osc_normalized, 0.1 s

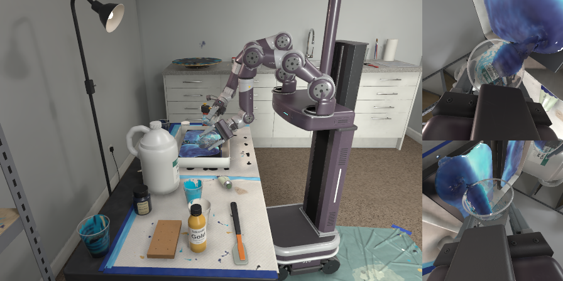R 481 -200 121, 65 54 -54, 3 69 73, 60. L 536 90 123, 89 18 -42, -46 48 -75, 63. Base. Camera 682 1255 648, -13 -90 -41, -99 15 -2

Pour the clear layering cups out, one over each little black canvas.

[-0.005, 0.014, 0.000, -0.008, -0.029, 0.013, -0.25, -0.021, -0.009, 0.007, 0.041, -0.027, -0.015, -0.31, 0.000, 0.000, 0.000]
